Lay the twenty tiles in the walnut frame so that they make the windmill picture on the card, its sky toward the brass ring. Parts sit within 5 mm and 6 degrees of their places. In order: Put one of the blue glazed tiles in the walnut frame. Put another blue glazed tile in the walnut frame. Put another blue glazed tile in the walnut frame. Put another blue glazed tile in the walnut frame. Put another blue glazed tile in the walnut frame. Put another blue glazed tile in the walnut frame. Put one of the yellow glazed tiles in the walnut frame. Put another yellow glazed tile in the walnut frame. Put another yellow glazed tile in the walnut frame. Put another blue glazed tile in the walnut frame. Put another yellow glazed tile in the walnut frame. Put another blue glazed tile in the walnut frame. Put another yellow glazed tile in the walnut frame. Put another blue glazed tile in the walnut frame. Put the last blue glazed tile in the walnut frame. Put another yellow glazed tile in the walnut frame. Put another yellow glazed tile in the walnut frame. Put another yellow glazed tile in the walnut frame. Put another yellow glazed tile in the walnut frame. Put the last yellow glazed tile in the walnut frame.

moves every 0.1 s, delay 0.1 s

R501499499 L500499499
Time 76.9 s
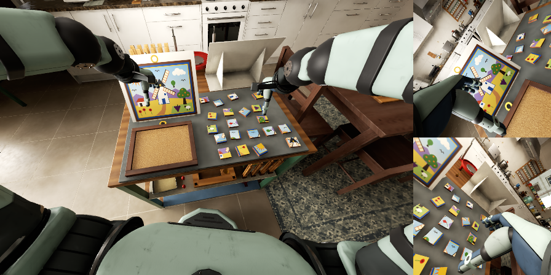C556 R545583341500600500507500600080t513490603i518589604m503590605r489590602e547503251 L447583348500600499492499400080t513510603i518411604m503411605r489410602e415511264 E505556

R507499497500501500500 L494499497500499500500
R517499495500502500500 L484499494500498500500
R527498493500503500500e521499496 L472498490500497500500
R536496491501504500500e549501494 L463497488500496500500e465516489
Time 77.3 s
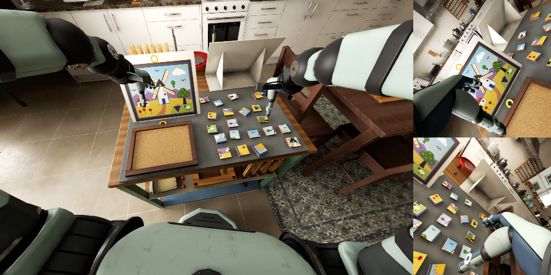C556 R549583340501600500509500600080t513490603i518589604m503590605r489590602e548503250 L443583347500600499494499400080t513510603i518411604m503411605r489410602e413511262 E505556

R541496490501505500500e569506493 L459497486500495500500e449532494
R542496489500505500500e570513493 L458497486500495500500e447541497
R542497490499505499500e562519493 L457498487500495501500e455542496
R542496490500505499500e555523492 L456498487500494501500e464541496
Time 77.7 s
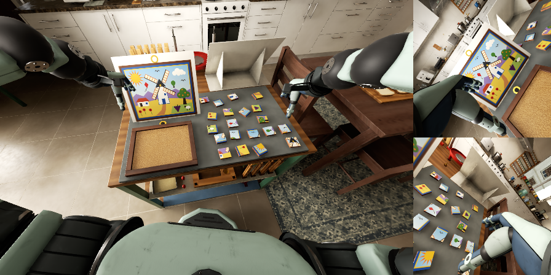C556 R566582337500600500516500599080t513490603i518589604m503590605r489590602e573505247 L425582342501600499501499400080t513510603i518411604m503411605r489410602e395523258 E505556

R537497491500504500500e544522493 L462498487500495501500e473534496
R528497492500503500500e530517495 L472498490500496501500e483524497
R517498495e515510499 L484498494e492513499
R507499498500501499500e505504501
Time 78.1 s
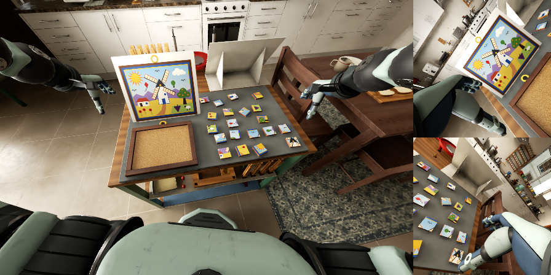C556 R580581334500600500522500598080t513490603i518589604m503590605r489590602e592514244 L411581337500600500507500400080t513510603i518411604m503411605r489410602e383537256 E505556

L499499499
hold
hold
hold
hold
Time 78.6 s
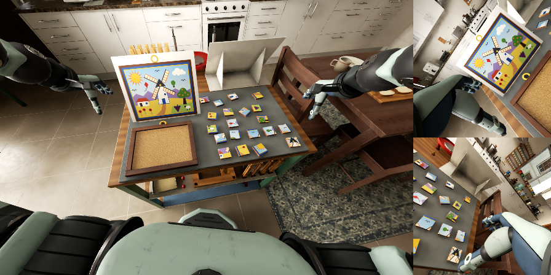C556 R581581334501600500522500598080t513490603i518589604m503590605r489590602e593515244 L410581337499600499507499400080t513510603i518411604m503411605r489410602e382539256 E505556

R500499498 L501498498
hold
R501499498
L501499499
hold
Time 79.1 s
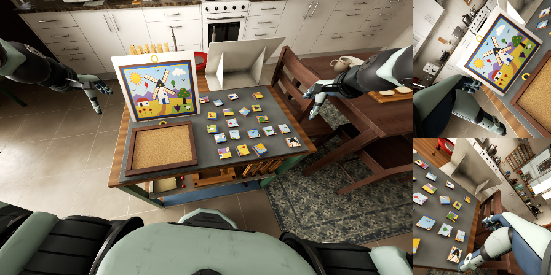C556 R581581333501600500522500598080t513490603i518589604m503590605r489590602e593515243 L411581337499600499507499400080t513510603i518411604m503411605r489410602e382538256 E505556

hold
B500499505
B499498514
B499498524
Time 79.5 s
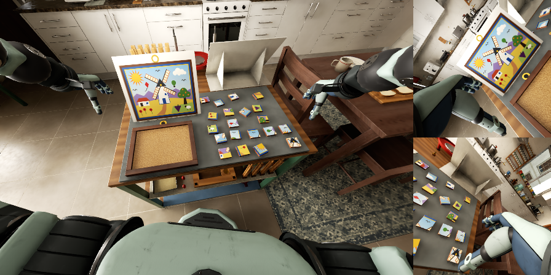C556 R581581333501600500522500598080t513490603i518589604m503590605r489590602e593515243 L411581337499600499507499400080t513510603i518411604m503411605r489410602e382538256 E505556

B498497533
B498495541
B497494549
B497493557
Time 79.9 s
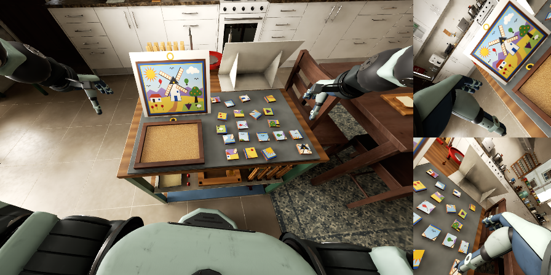C556 R581581333501600500522500598080t513490603i518589604m503590605r489590602e594515242 L411581337499600499507499400080t513510603i518411604m503411605r489410602e383538258 E505556

B497493565
R500499499 B497492571
B497492576
B496491579
